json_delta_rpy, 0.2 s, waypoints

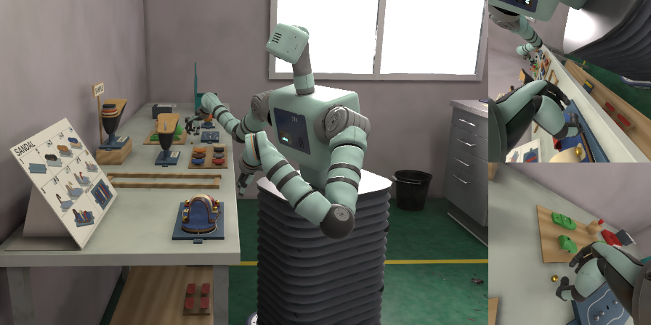R 137 -847 41, 9 4 -100, 33 -94 0, 13, tips 14 21 91, 14 58 92, 5 37 62. L 365 89 69, 30 -15 -94, 46 89 0, 11, tips 15 -23 90, 14 -56 92, 5 -37 62. Base. Camera 1001 1307 548, -45 -85 -27, -88 47 1

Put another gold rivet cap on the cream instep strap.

{"right": {"position": {"x": 0.1, "y": 1.8, "z": -17.0}, "grip": 0.17, "thumb": {"thumb_x": 0.1, "thumb_y": -0.2, "thumb_z": 0.0}, "index": {"index_x": 0.0, "index_y": 0.5, "index_z": 0.0}, "middle": {"middle_x": 0.0, "middle_y": 0.2, "middle_z": -0.3}}, "left": {"position": {"x": 0.1, "y": 0.1, "z": -0.1}, "thumb": {"thumb_x": 0.1, "thumb_y": 0.7, "thumb_z": 0.1}, "index": {"index_x": -0.1, "index_y": -0.1, "index_z": -0.5}, "middle": {"middle_x": 0.0, "middle_y": -0.2, "middle_z": -0.4}}, "base": {"forward": -0.1, "left": 0.0, "turn_left": 0.0}}
